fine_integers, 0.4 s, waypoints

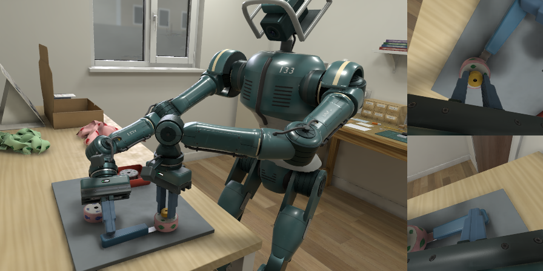R 683 -30 849, 34 72 -61, 91 -42 1, 0. L 551 10 860, 0 0 -100, 6 -100 0, 24. Base. Camera 1001 489 1272, -73 -61 -31, -66 75 8
68265,-3005,84905,-20735,-13327,-10222,0,55084,1042,86014,-31392,-870,-57,2414,0,0,0

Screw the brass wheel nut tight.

68208,-3094,84174,-20860,-13350,-10036,144,55276,1026,86000,-28721,12695,-175,13,-58,35,1
